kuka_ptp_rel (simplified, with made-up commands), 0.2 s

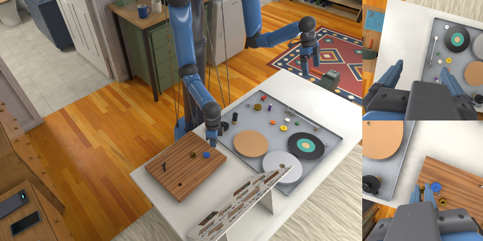R joints 18 8 92 3 -98 -56, 474 -334 102, 4 4 -100, 61 -79 0, 13. L joints 6 10 122 0 -108 0, 524 260 284, 38 4 -92, 10 -99 0, 94. Torso joints 817. Base. Camera 1046 -868 1109, -58 36 -73, 59 81 -6

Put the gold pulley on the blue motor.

R: PTP_REL {A1 4.26, A2 2.29, A3 -3.34, A4 0.10, A5 0.91, A6 -5.17}
R: GRIP(0.5)
L: PTP_REL {A1 0.06, A2 0.00, A3 -0.01, A4 0.04, A5 0.01, A6 -0.03}
